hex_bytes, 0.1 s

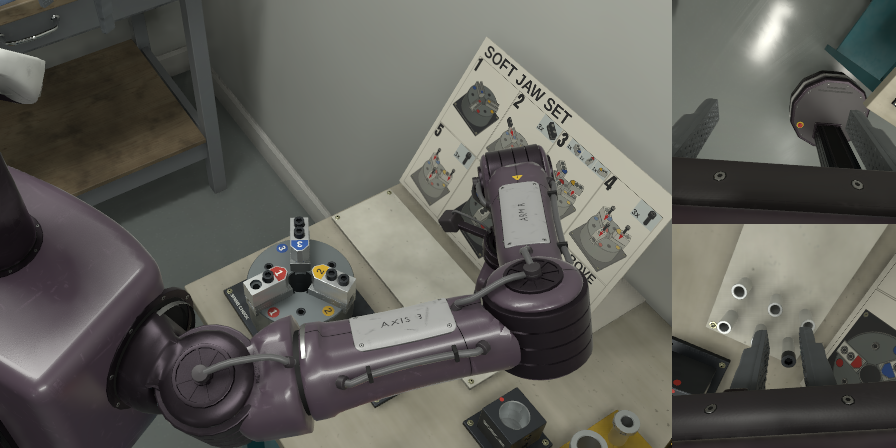R 241 1025 680, -1 100 0, 42 0 91, 26. L -378 759 1021, 0 100 0, 86 0 -51, 110. Base. Camera 1973, 1 78 63, 100 -1 0

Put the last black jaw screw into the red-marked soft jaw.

7717F88238037FD77DC478018067FF800800800000800800800
